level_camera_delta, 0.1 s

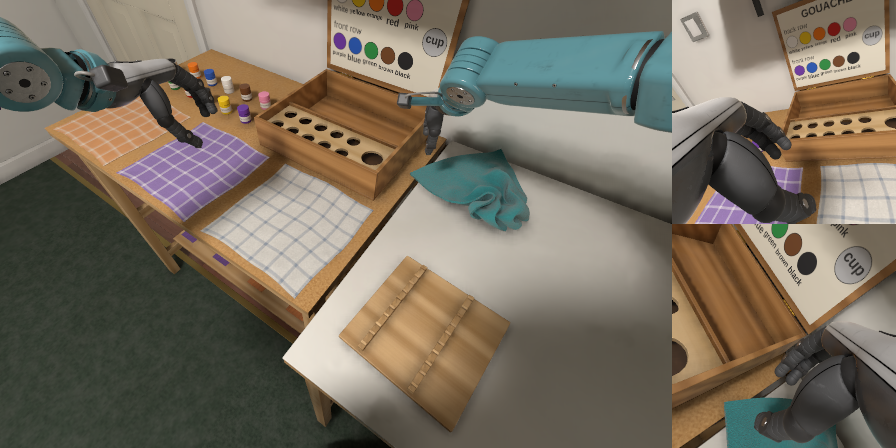R 191 409 545, 0 100 3, 19 -3 98, 44, tips 15 18 125, 21 76 126, 4 78 125. L -211 298 437, 43 89 12, -9 17 -98, 53, tips 15 -13 124, 21 -81 125, 4 -81 125. Base. Head 0 52. Camera 520, 0 78 62, 100 0 0

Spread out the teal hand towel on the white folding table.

R503511498500511499499t500500500i500500500m500499500 L500500500500500500499t500500500i500499500m500500500 B500500500
